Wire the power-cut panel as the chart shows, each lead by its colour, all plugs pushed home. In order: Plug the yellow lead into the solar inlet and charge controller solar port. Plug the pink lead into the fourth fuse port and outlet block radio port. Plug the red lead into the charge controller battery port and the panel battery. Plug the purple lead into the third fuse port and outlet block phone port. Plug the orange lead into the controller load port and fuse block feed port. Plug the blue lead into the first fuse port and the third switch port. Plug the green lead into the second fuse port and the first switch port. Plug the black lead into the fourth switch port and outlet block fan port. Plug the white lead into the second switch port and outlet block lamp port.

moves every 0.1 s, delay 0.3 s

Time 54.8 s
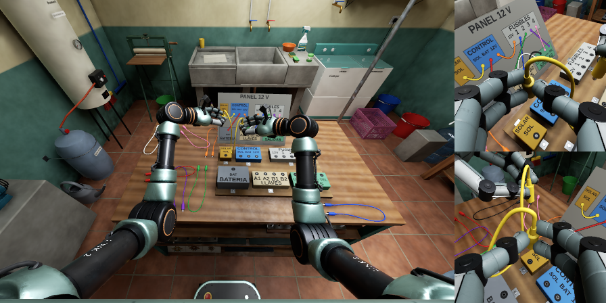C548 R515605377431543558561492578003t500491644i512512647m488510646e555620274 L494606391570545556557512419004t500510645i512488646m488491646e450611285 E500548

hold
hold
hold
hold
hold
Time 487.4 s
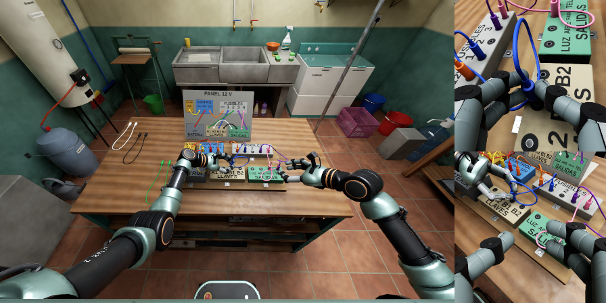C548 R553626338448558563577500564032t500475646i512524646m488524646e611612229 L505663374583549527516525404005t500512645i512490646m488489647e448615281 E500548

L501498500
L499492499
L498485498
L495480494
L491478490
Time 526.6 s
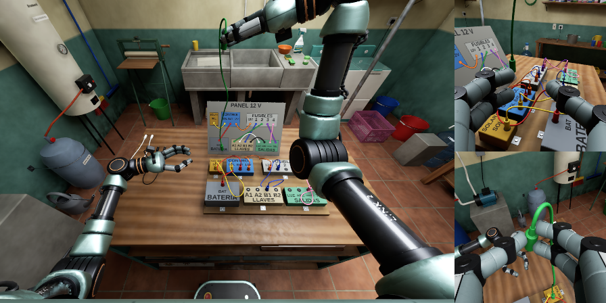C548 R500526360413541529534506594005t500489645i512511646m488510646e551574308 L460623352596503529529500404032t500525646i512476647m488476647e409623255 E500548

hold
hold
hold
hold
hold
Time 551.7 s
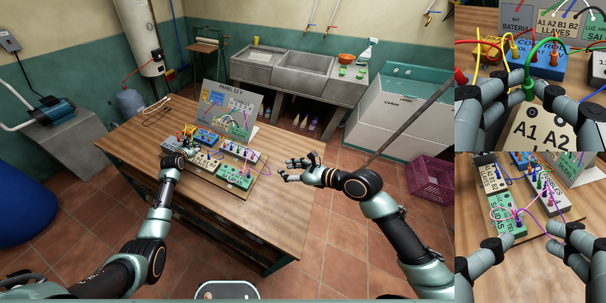C548 R554626339448557563577500563032t500475646i512524647m488524647e611612229 L455652397516543589597510478005t500510645i512489646m488488647e444625266 E500548

L500516501
L500518501499500500500
L500516500
L500512500
L499505499
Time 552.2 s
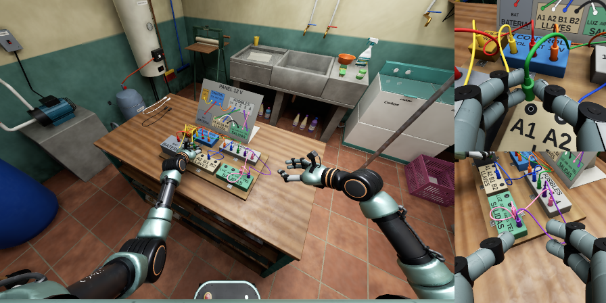C548 R554626339448557563577500563032t500475646i512524647m488524647e611612230 L456657398516544589597510478005t500510645i512489646m488488647e444625266 E500548

hold
hold
hold
L500501499
L500503499
L500504499
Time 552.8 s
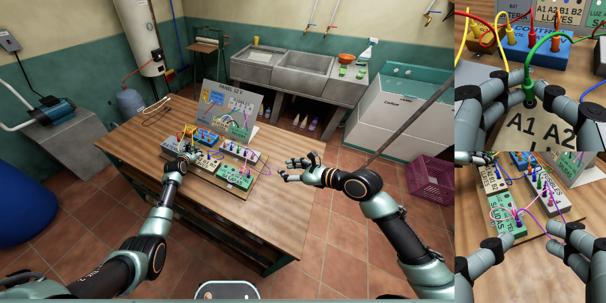C548 R554626339448557563577500563032t500475646i512524647m488524647e611612230 L456662398516544588597510478005t500510645i512489646m488488647e444624268 E500548

L499504499499500501500
L499504499
L499506498500500500500
L499508498
L499510498
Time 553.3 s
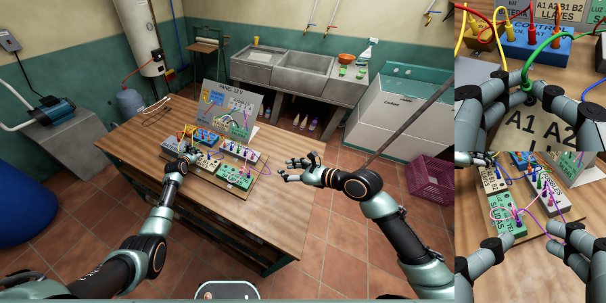C548 R554626339448557563577500563032t500475646i512524647m488524647e611612230 L456664398515545588597511478003t500509645i512489646m488489646e444624268 E500548

L500512498
L500514498
L500516498
L500518498
L500518498
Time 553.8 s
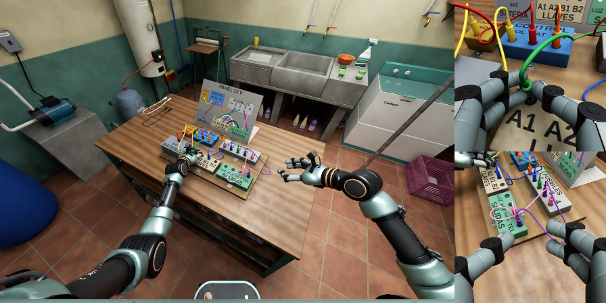C548 R554626340448557564577500563032t500475646i512524647m488524647e611612231 L456664399515543589597511478002t500508644i512489646m488489646e443624270 E500548

L500501502499500500500
R499501503 L501500502498501500500
hold
hold
hold
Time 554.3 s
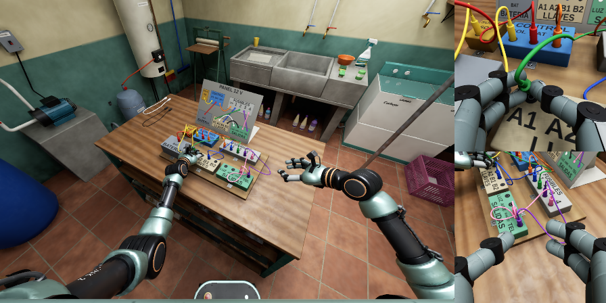C548 R554626340448557564577500563032t500475646i512524647m488524647e611612231 L456664399515542589597512478002t500507644i512488646m488489646e443624269 E500548

hold
L500502498498500500500
hold
hold
L500490497499500499500
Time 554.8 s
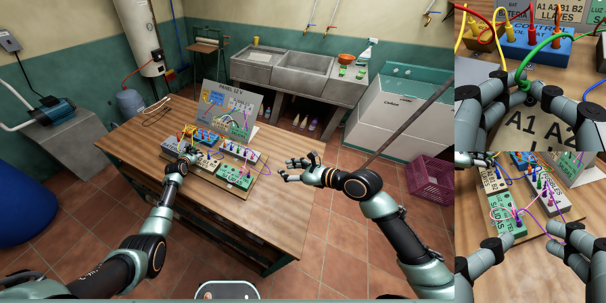C548 R554626339448557563577500563032t500475646i512524647m488524647e611612230 L456664399515543589597511478002t500508644i512488646m488489646e443624269 E500548

L500479497
L500470499499500499500t500487494i500513495m500512495
L500471499t500490496i500511496m500510496
L499482498
Lt500489495
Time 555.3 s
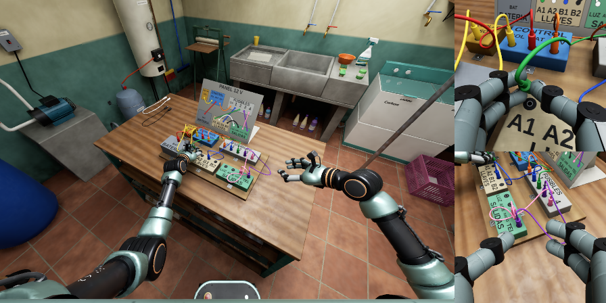C548 R554626339448557563577500563032t500475646i512524647m488524647e611612229 L456659398516545588597510477002t500508644i512488647m488489646e444624267 E500548

L499499499
hold
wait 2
L499501499496503505500
L500505500490506511500
L500510501486509515500
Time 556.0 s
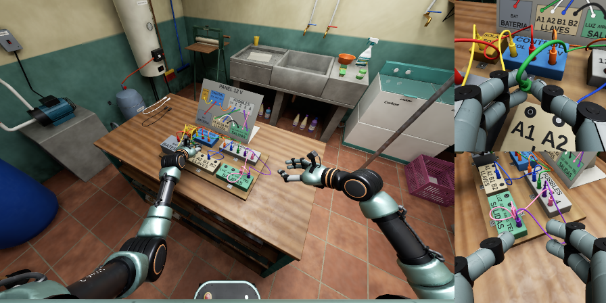C548 R554626339448557563577500563032t500475646i512524647m488524647e611612229 L456653398516546587597510477002t500508644i512489647m488490646e444624267 E500548

L500515501484510517500t500488494i500512495m500511495
L500514500488507513500
L500510499494504507500
L499506498t500489495i500511496m500510496
L499500498499500500500
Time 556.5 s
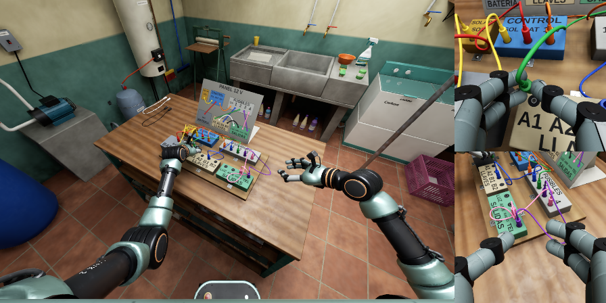C548 R554626339448557563577500563032t500475646i512524647m488524647e611612230 L456658398514564576590523463002t500508644i512489647m488490646e445620274 E500548

hold
L499498500500500500500
L499499500
hold
L499502499
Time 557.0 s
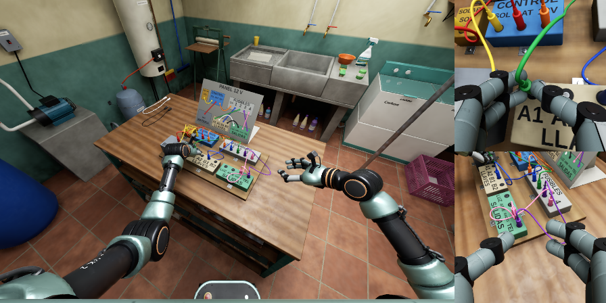C548 R554626339448557563577500563032t500475646i512524647m488524647e611612230 L456661398513569571587526459002t500508644i512489647m488490647e445619277 E500548

L499504499
L499504499
L499504499
L499505499
L499507498t500488494i500512495m500511495
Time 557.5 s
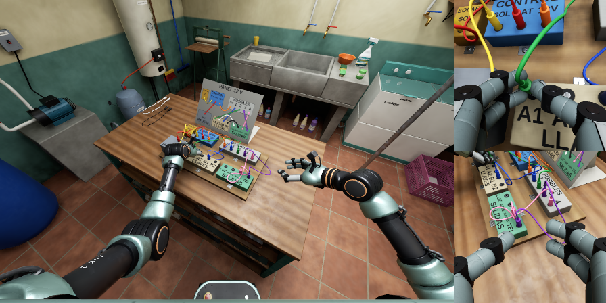C548 R554626339448557563577500563032t500475646i512524647m488524647e611612229 L456662398513569571587526459002t500508644i512489647m488490647e445618277 E500548

L499509498t500486493i500513494m500512495
L499511498t500484492i500515493m500514494
L499513498i500516493
L500516497t500484492
L500518497
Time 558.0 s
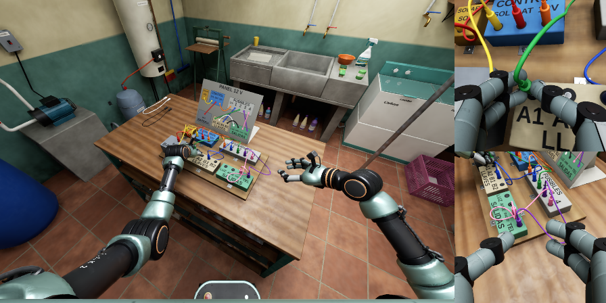C548 R554626339448557564577500563032t500475646i512524647m488524647e611612230 L456663399513568572587527459002t500508644i512488647m488490646e445618278 E500548

L500520496
L500521496
hold
L499501502499500500500
hold
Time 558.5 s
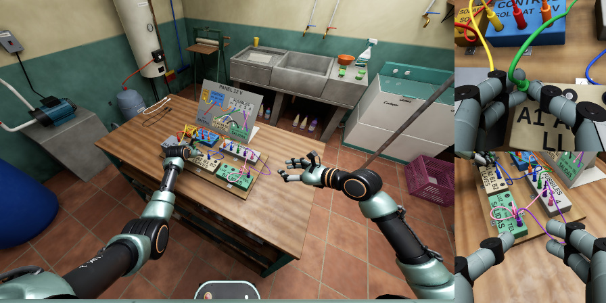C548 R554626340448557564577500563032t500475646i512524647m488524647e610613232 L456664400513566574587528460001t500506643i512487647m488489647e444618279 E500548

hold
hold
hold
hold
L499503499
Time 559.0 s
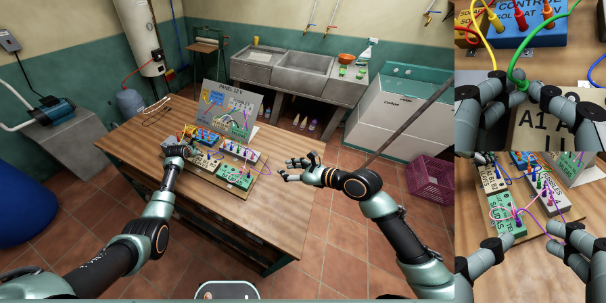C548 R554626339448557563577500563032t500475646i512524647m488524647e611612230 L456663400512567573587528460001t500506643i512487647m488489647e445618277 E500548

L499504499
hold
hold
L500492497
L500480496498500500500
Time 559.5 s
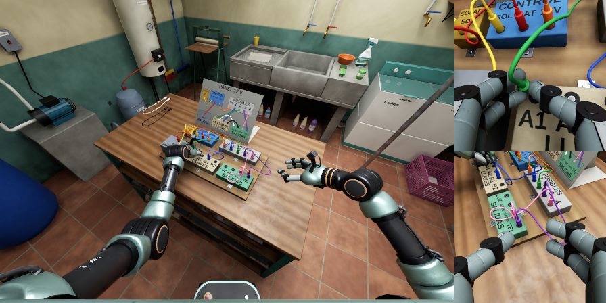C548 R554626339448557563577500563032t500475646i512524647m488524647e611612230 L456663400512567574587528460001t500506643i512487647m488489647e445618278 E500548

L500471496498500499500
L500471495498500499500
L500481495498500500500
hold
hold
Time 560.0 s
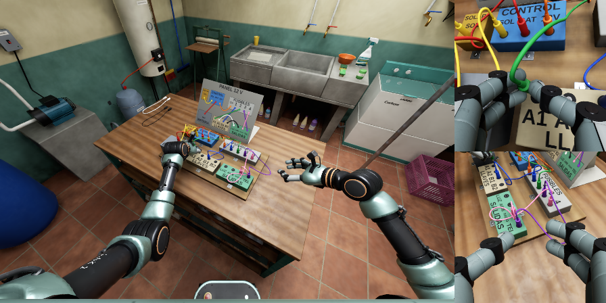C548 R554626339448557563577500563032t500475646i512524647m488524647e611612229 L456657398513568572587527459001t500506644i512488647m488489647e445619276 E500548

hold
hold
hold
L499499499
hold
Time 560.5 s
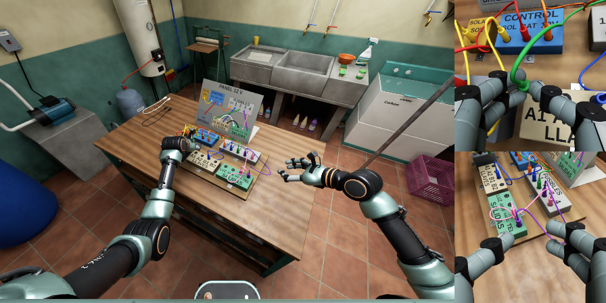C548 R554626339448557563577500563032t500475646i512524647m488524647e611612229 L456652398513569571587526459001t500506644i512488647m488489647e446618277 E500548

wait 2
L504488497501503498500
L510477493502506495500
L521474486504511490500
L531476478507516486500
L534478473509519484500
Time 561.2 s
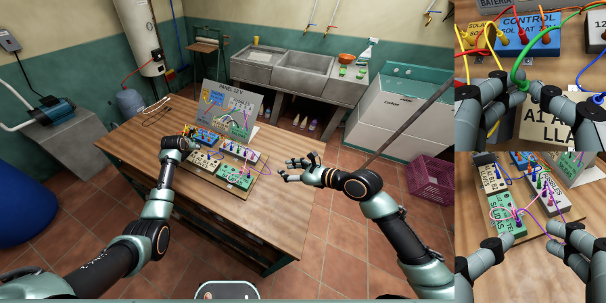C548 R554626339448557563577500563032t500475646i512524647m488524647e611612229 L458649397516568571587525457001t500506644i512488647m488489647e445619276 E500548

L533478472510519484500
L524482476509514487500
L516487482507509490500
L507493491504505494500
L502497497
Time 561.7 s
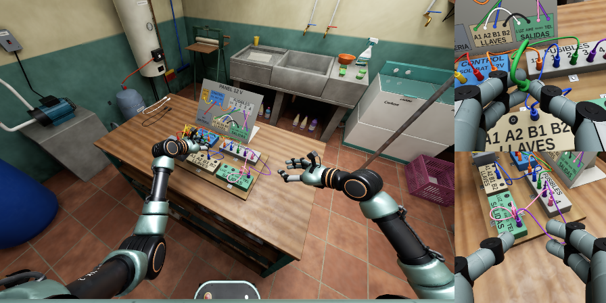C548 R554626339448557563577500563032t500475646i512524647m488524647e611612230 L474637386551551569575512435001t500506644i512488647m488489647e443624268 E500548

hold
hold
hold
B500503498
B501508495
B502515490
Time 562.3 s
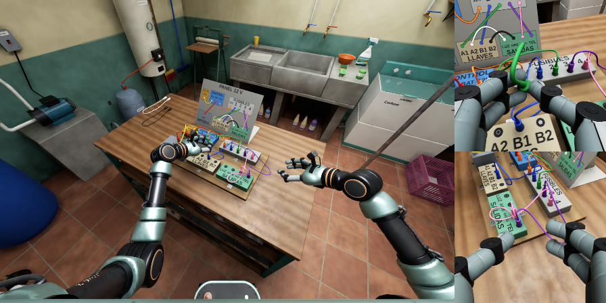C548 R554626339448557563577500563032t500475646i512524647m488524647e611612230 L478634382559543568572510432001t500506644i512488647m488489647e442626264 E500548

R497499499 B504523485
B505530481
B506535478
B506540474
B508546469
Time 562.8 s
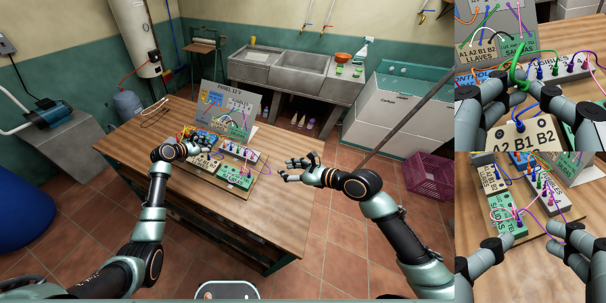C548 R553626339448557563577500563032t500475646i512524647m488524647e609612230 L477634382559543568572510432001t500506644i512488647m488489647e441626265 E500548

B509551467
B510555464
B511560460
B511562459
B512566457
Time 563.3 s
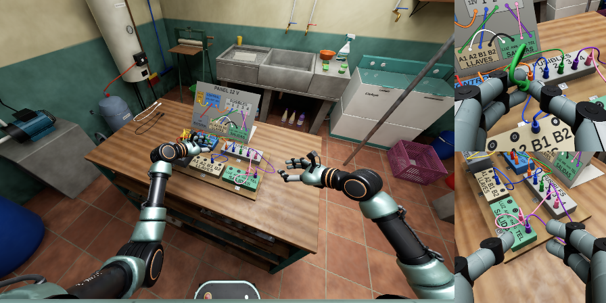C548 R554626339448557563577500563032t500475646i512524647m488524647e610612230 L477634383559543568572510432001t500506644i512488647m488489647e442626265 E500548

B513570454
B513572453
B513572453
B514572452
B514574451
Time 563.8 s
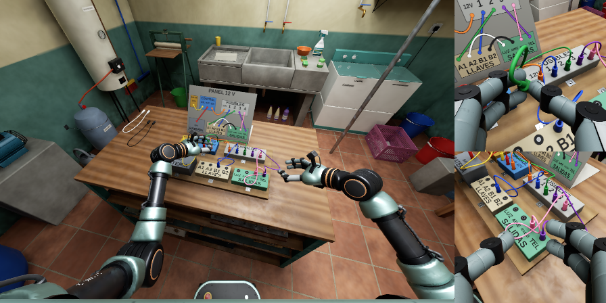C548 R554626339448557563577500563032t500475646i512524647m488524647e610612230 L477634383559543568572510432001t500506644i512488647m488489647e441626265 E500548

B513572452
B513571454
B513570454
B513567456
B512564458
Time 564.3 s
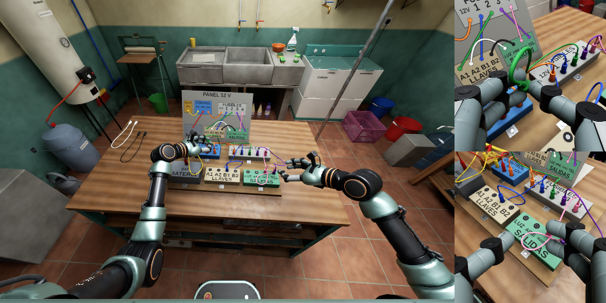C548 R554626339448557563577500563032t500475646i512524647m488524647e611612230 L478635383559543568572510432001t500506644i512488647m488489647e442626265 E500548

B511559461
B510555463
B509552466
B507546470
B507541473
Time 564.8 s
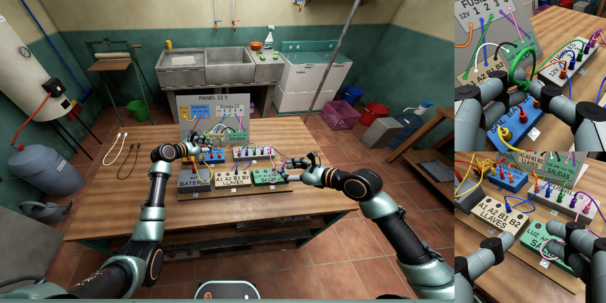C548 R554626339448557563577500563032t500475646i512524647m488524647e612612230 L478635382559543568572510432001t500506644i512488647m488489647e443626264 E500548

B506535476
B504529481
B503523485
B503515490
B502509494
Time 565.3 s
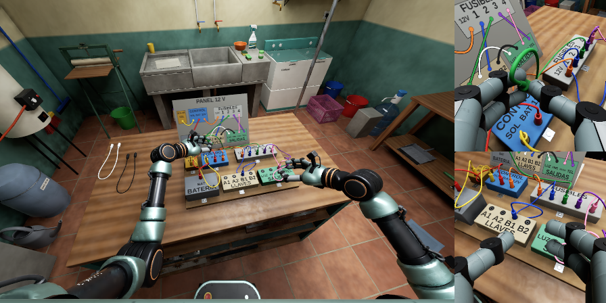C548 R554626339448557563577500563032t500475646i512524647m488524647e612612230 L478634382559543568572510432001t500506644i512488647m488489647e443626264 E500548

hold
hold
hold
hold
hold
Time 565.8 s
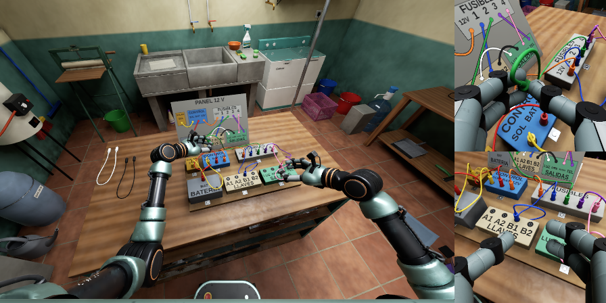C548 R554626339448557563577500563032t500475646i512524647m488524647e611612229 L478635382559543568572510432001t500506644i512488647m488489647e443626264 E500548

hold
R503500514503505501500
R509501530507510502500
R511504545509515504500
R510508555510518505500
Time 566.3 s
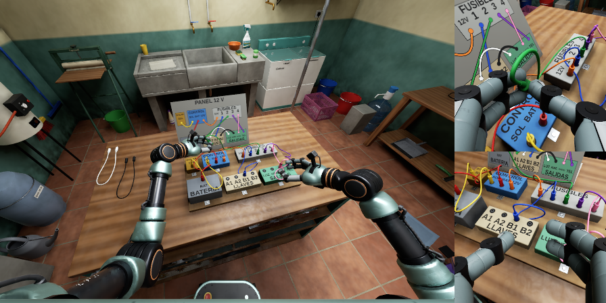C548 R554626339448557563577500563032t500475646i512524647m488524647e611612230 L478635382559543568572510432001t500506644i512488647m488489647e442626264 E500548

R503515558509518505500
R495521557508516504500
R483528552506513503500
R474534545504510502500
R469541536503507502500
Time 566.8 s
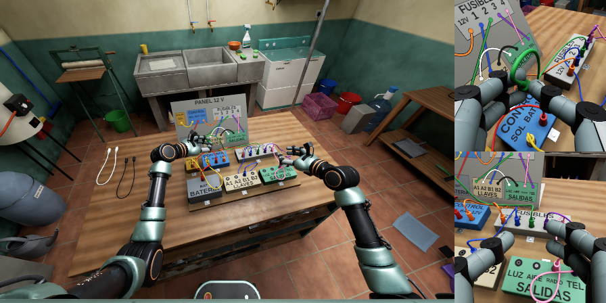C548 R559630364463543582591499541032t500475646i512524647m488524647e588626239 L478634382559543568572510432001t500506644i512488647m488489647e442626264 E500548

R470545527502505501500
R481541515
R491531506500502499500
R499517500
R500505498500501500500
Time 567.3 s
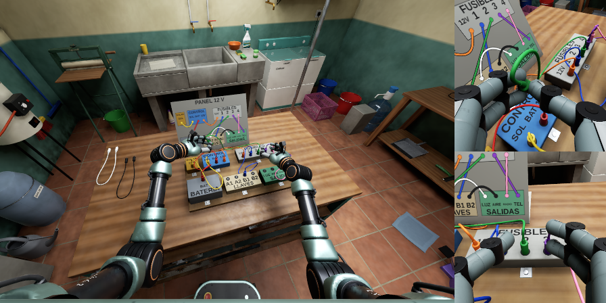C548 R546651388476536590597500526032t500475646i512524647m488524647e559629255 L478635382559543568572510432001t500506644i512488647m488489647e443626264 E500548

hold
hold
hold
hold
R496511507499500500500t500504500i500497500m500497500
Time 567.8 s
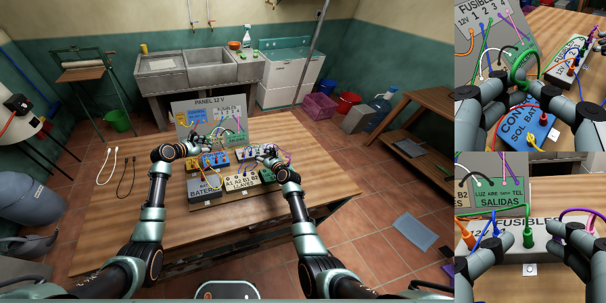C548 R545658389477536591597500524032t500475646i512524647m488524647e558629256 L478634382559543568572510432001t500506644i512488647m488489647e442626264 E500548

R492522515498500500500t500503499i500498499m500498499
R492519518t500506498i500495499m500495499
R495510516t500501500i500499500m500499500
R498503509t500504500i500497500m500497500
Rt500499501i500500501m500499501
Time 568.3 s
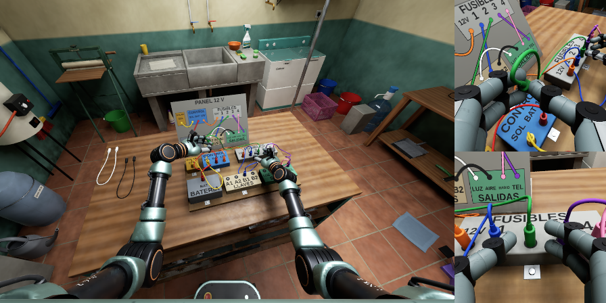C548 R543665394477537590597500524026t500478645i512522646m488522646e556626263 L478634382559543568572510432001t500506644i512488647m488489647e442626264 E500548

Rt500502500i500498500m500498500
Rt500506498i500495499m500495499
Rt500509497i500492498m500492498
Rt500503501i500496501m500496501
R500499499t500498502i500497501m500497501
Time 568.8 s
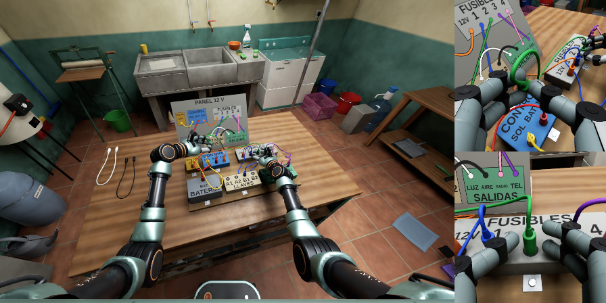C548 R542666396477537590597500524022t500480645i512520646m488519646e556624266 L478634382559543568572510432001t500506644i512488647m488489647e442626264 E500548

Rt500495502i500498501m500498501
Ri500495500m500495500
Ri500495500m500495500
Ri500495500m500495500
Ri500495500m500500499
Ri500495500m500501499
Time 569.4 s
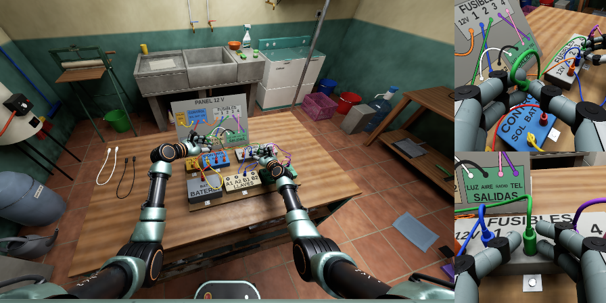C548 R542666396477538590597500524014t500481646i512512646m488512647e556624266 L478634382559543568572510432001t500506644i512488647m488489647e442626264 E500548

Rt500504499i500498499m500496499
Rt500508497i500495497m500492498
Rt500512496i500493496m500490497
hold
Ri500493497m500490496
hold
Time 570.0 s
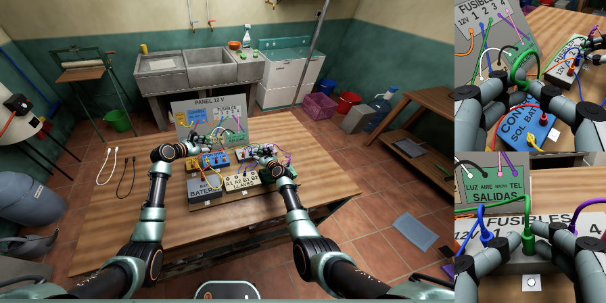C548 R542666396477537590597500524008t500484645i512508646m488510647e556624266 L478634382559543568572510432001t500506644i512488647m488489647e442626264 E500548

hold
Rt500513494i500489495m500486494
Rt500516493i500487494m500484493
hold
Rt500516493m500484493
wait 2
Rt500519491i500485493m500481491
hold
R499498499
R499497499t500519490
R499496499
R499495499t500520490i500484492
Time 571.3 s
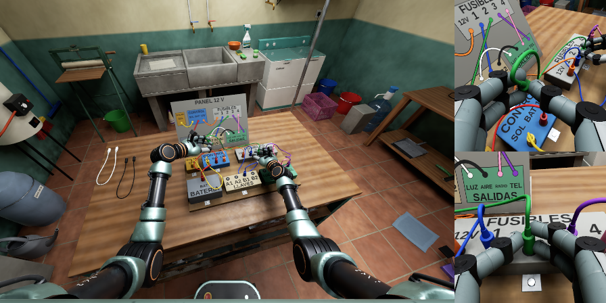C548 R542666396477538590597500524005t500486644i512507646m488509646e556624266 L478634382559543568572510432001t500506644i512488647m488489647e442626264 E500548

R499494499
R499493499
hold
R499492499
R499491499
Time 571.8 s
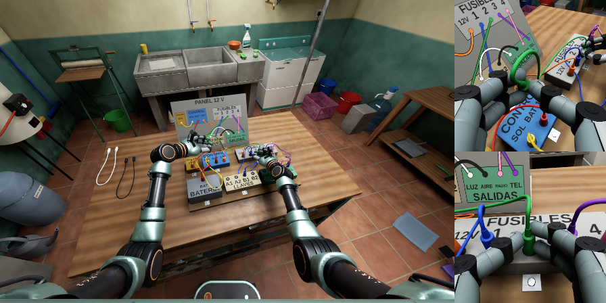C548 R542666396477538590597500524005t500486644i512507646m488510646e556625265 L478634382559543568572510432001t500506644i512488647m488489647e442626263 E500548

hold
R499492498
R499498497t500517492i500486493m500483493
R500496498t500513494i500489495m500487494
R501493499
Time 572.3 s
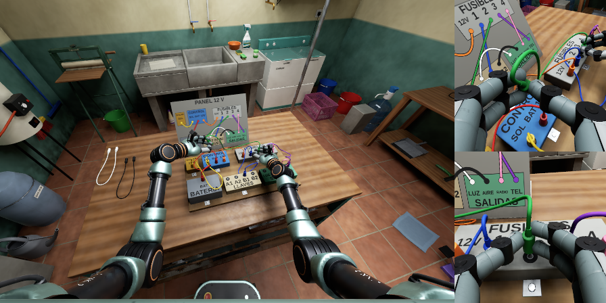C548 R542663397477537590597500524005t500486644i512507646m488509646e556625265 L478634382559543568572510432001t500506644i512488647m488489647e442626264 E500548

R501488499
R500483498t500514494
R500481498
R500483499
R500489499
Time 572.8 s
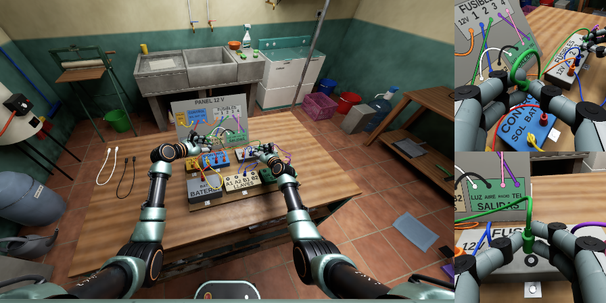C548 R542658396477538590597500524005t500485644i512507646m488509646e556625264 L478634382559543568572510432001t500506644i512488647m488489647e442626264 E500548

hold
R500498499
hold
R500496500500499500500 L500498499
R500484504497494502500 L500493499
R499470509495488504500 L501488499500501500500
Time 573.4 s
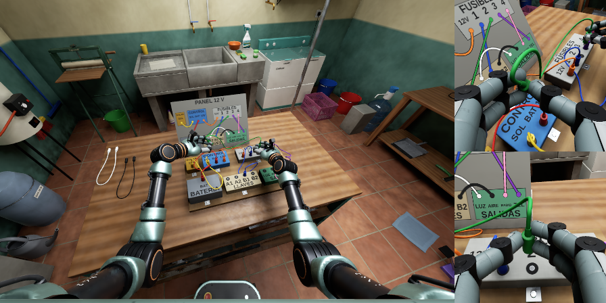C548 R542653396477538590597500524005t500485644i512507646m488509646e556625264 L478635382559543568572510432001t500506644i512488647m488489647e442626264 E500548

R496454510494483505500t500515494i500488495m500486494 L502483499500502500500
R492444507495480505500 L503480498501503500500
R489438502496480505500t500517492i500486493m500484493 L504479496502506501500
R487440497498481504500t500520490i500484492m500483491 L504482493502508501500
R485439493499482504500t500521490i500483492m500482491 L505485491502510501500
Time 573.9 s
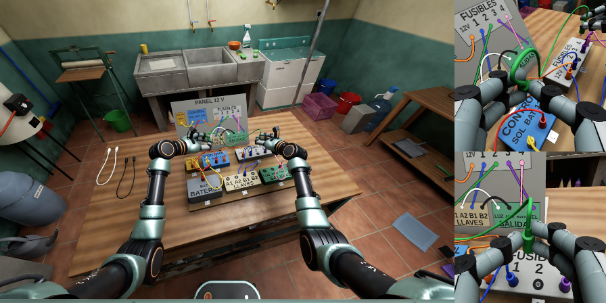C548 R540639400459542581590508542005t500485644i512507646m488509646e561622271 L478629382560543567571510430001t500506644i512488647m488489647e442625265 E500548

R484442490500483503500 L506491490502511501500
R484441488501483503500 L506495490503512501500
R484443486501484502500 L505498490504512500500
R484442483502485501500t500519491i500485492m500484492 L505500489504512500500
R483445482502486501500t500517492i500486493m500485493 L504501489504511500500
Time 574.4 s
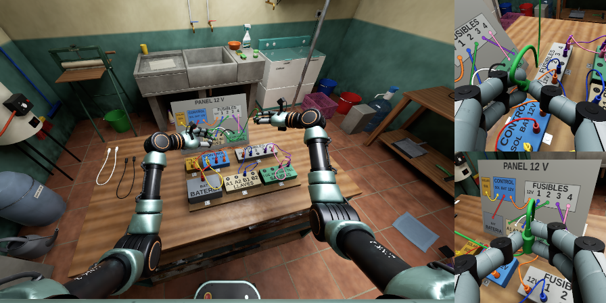C548 R532608397432540562571514569005t500485644i512506646m488508646e568611284 L481622378569542558558514420001t500506644i512488647m488489647e440624268 E500548

R482443479502487500500t500515493i500488494m500486494 L504501488505511499500
R481444478502487500500t500514494i500489495m500487495 L503501488505511499500
R481447477502489499500 L502502488505511499500
R480447476502490499500m500487494 L501502489506511498500
R479446475502491498500 L500501489507510497500
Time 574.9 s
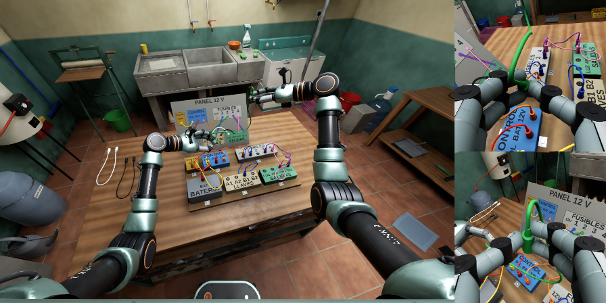C548 R523578387418538544551513585005t500485644i512507646m488508647e568601294 L484623373580538546541521411001t500506644i512488647m488489647e437623269 E500548

R478448474501492498500 L499501489507509497500
R477449473501494498500 L499501489507509496500
R477450472501496498500 L499501489507509496500
R476451472501498498500 L497501490508508495500
R476453472501499499500 L496500491508507495500
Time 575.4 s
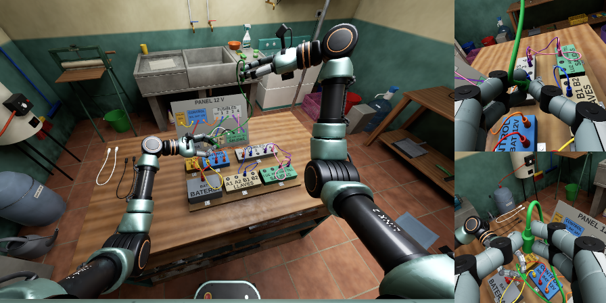C548 R512551375413539531537509593005t500485645i512507646m488508647e563588302 L485624367589530534525531408001t500506644i512488647m488489647e433623269 E500548

R480463477 L497500492506505496500
R486474483 L498499494504504497500
R494487491
hold
L501499499
